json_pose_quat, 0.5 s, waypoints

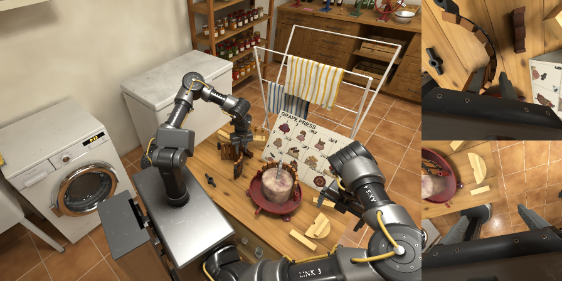R 469 -270 1101, 0 0 -100, 21 -98 0, 110. L 517 290 911, 0 0 -100, 95 -32 0, 34. Base. Camera -53 -415 1825, 36 64 -68, 84 -53 -6
{"right": {"position": [0.469, -0.270, 1.101], "rotation": [0.001, 0.994, 0.106, -0.001], "gripper": 0.110}, "left": {"position": [0.517, 0.290, 0.911], "rotation": [0.003, 0.812, 0.584, 0.000], "gripper": 0.034}, "base": [0.000, 0.000, 0.000]}

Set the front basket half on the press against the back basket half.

{"left": {"position": [0.516, 0.289, 0.909], "gripper": 0.000}}
